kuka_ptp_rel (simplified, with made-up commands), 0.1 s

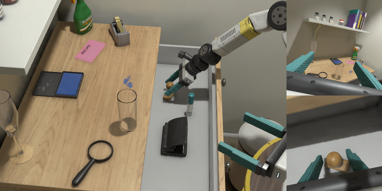R joints 41 48 25 99 32 7 97, 728 -309 57, 59 22 -78, 35 -94 0, 64. L joints 22 -51 -22 137 64 50 86, 340 263 584, 97 -24 -7, -24 -97 -5, 110. Camera 290 882 1312, 30 -63 -72, -91 -42 -1

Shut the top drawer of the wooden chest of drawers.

R: PTP_REL {A1 -0.64, A2 -1.66, A3 -0.73, A4 0.41, A5 0.41, A6 1.03, A7 0.63}
